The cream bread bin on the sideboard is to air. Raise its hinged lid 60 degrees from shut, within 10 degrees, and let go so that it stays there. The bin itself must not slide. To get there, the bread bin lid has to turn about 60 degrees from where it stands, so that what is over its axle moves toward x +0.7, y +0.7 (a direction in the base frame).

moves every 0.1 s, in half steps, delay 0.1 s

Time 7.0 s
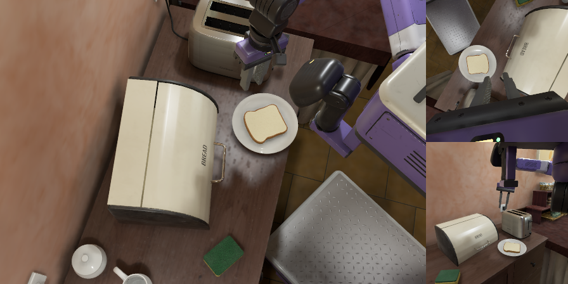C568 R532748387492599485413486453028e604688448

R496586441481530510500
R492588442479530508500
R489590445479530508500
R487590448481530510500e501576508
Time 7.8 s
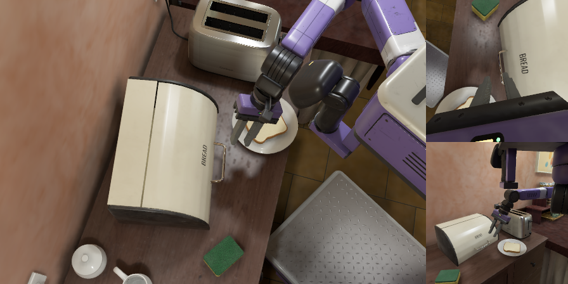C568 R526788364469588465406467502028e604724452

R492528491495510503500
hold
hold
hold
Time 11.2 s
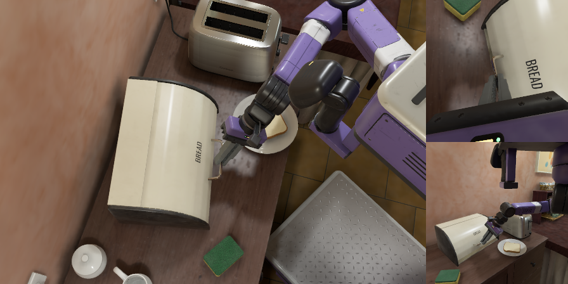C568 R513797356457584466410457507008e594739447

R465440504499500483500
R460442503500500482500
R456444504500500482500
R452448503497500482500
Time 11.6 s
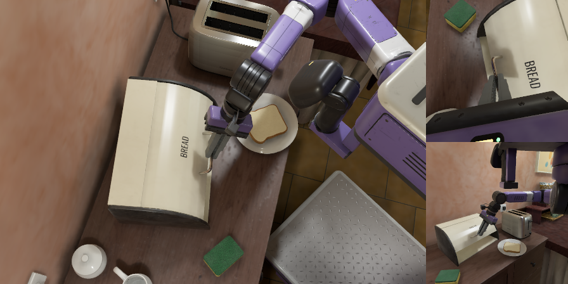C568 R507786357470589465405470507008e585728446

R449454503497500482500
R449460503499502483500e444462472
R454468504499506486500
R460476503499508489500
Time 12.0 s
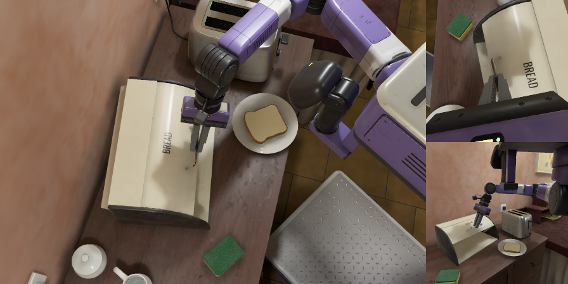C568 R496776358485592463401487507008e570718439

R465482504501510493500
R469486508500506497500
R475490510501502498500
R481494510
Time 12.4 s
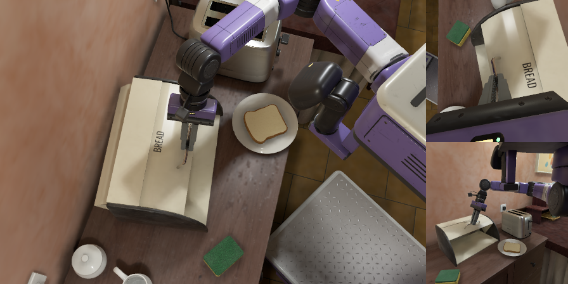C568 R492773357490592463401495512008e565716436

R485498508502500504500
hold
hold
R500498500500500500500
hold
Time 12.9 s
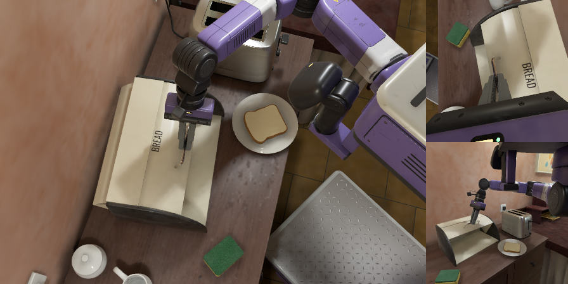C568 R491772357490592463401495513008e564716435

hold
hold
R501498498500500500500
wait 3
R501498498500500500518
hold
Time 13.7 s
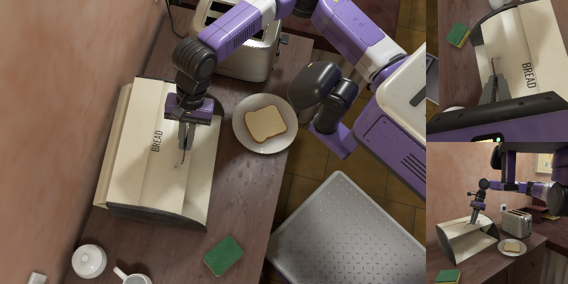C568 R491772357490592463401495514015e564716435

hold
R502498501
R502496504
R498488511502498504500
R495476517
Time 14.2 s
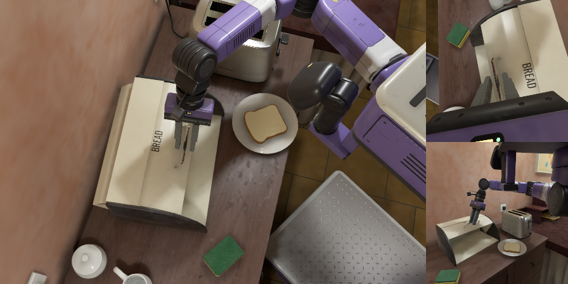C568 R491772357490592463401495514026e565715436

R503458521502498504500
R513442525
R523438523500500500500
R527444518e522470511
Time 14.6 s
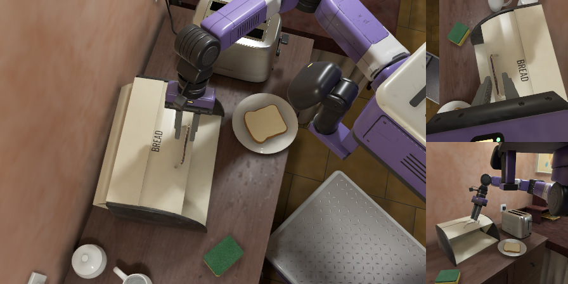C568 R492764362488592464401492512026e567712437

R526458512e519476509
R522472509e519482509
R510486504
R503494500
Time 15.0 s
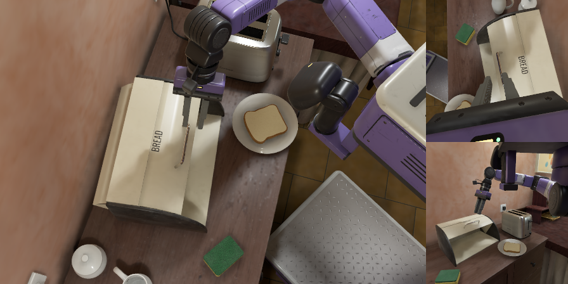C568 R497755365488593464401492512026e572707440

hold
hold
hold
hold
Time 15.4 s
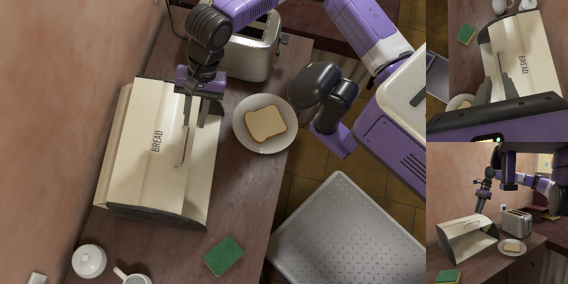C568 R497754365489592464401493512026e572706440

R503496500
hold
hold
hold
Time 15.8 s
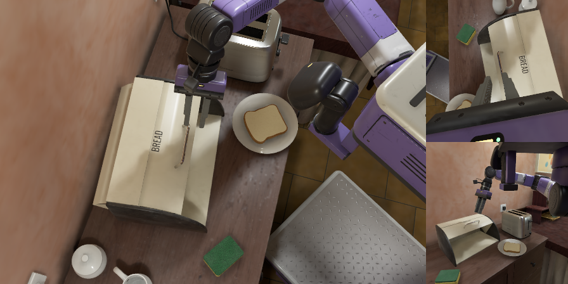C568 R497754365489592464401493512026e572706440

done
